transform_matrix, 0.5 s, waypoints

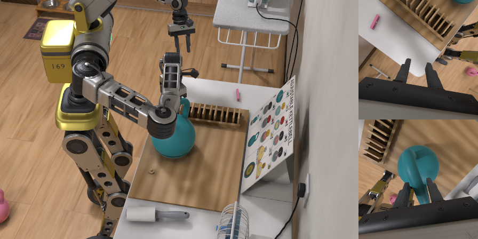R 331 -107 977, 1 0 -100, 52 -86 0, 40. L 384 297 941, 9 -36 -93, -97 -23 0, 36. Base. Camera 307 -1465 2204, 2 72 -69, 100 -3 0
right matrix: 0.855 0.518 0.007 0.331 0.518 -0.855 0.001 -0.107 0.006 0.003 -1.000 0.977; gripper: 0.040
left matrix: 0.212 -0.974 0.086 0.384 -0.905 -0.228 -0.358 0.297 0.368 -0.002 -0.930 0.941; gripper: 0.036
base: 0.000 0.000 0.000

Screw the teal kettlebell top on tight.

right matrix: 0.855 0.518 0.007 0.332 0.518 -0.855 0.001 -0.115 0.006 0.003 -1.000 1.003; gripper: 0.000
